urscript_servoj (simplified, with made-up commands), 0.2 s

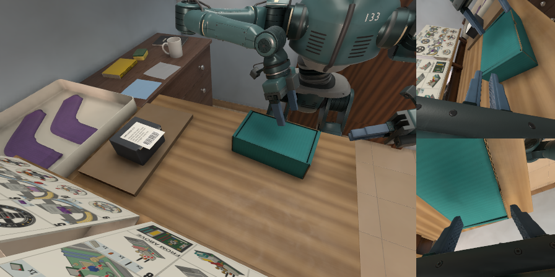R joints 106 53 -98 127 -82 61 -1, 388 -97 124, 17 42 -89, -96 29 -4, 81. L joints 61 65 -71 122 -59 25 65, 426 75 128, 27 -91 -30, -46 15 -88, 14. Torso joints 361. Base. Camera 903 -121 526, -62 -29 -73, -37 93 -5
right: servoj([1.8452, 0.9235, -1.7153, 2.2086, -1.4330, 1.0718, -0.0091])
right: rq_move(67)
left: servoj([1.0597, 1.1307, -1.2460, 2.1317, -1.0339, 0.4306, 1.1355])
left: rq_move(223)
set_torso([0.361])
set_base([0.000, 0.000, 0.0000])

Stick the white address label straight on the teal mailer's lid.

right: servoj([1.9280, 0.9370, -1.7778, 2.2045, -1.5421, 1.1643, 0.1234])
right: rq_move(145)
left: servoj([1.3416, 1.0570, -1.4668, 2.1522, -1.3678, 0.4658, 1.7422])
left: rq_move(254)
